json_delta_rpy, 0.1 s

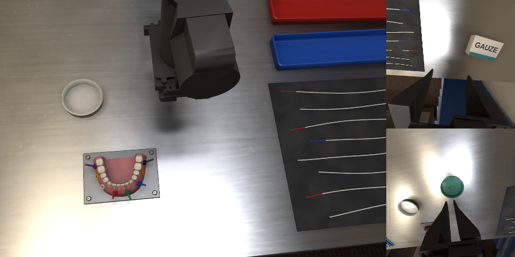R 267 -257 62, 4 0 -100, -12 99 -1, 14. L 399 296 114, -2 2 -100, 1 100 2, 75. Camera 566 -287 564, -36 10 -93, 1 99 11

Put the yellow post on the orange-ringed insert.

{"right": {"position": {"x": -1.9, "y": 0.9, "z": -1.1}, "rotation": {"roll": -0.1, "pitch": 0.0, "yaw": 6.5}}}
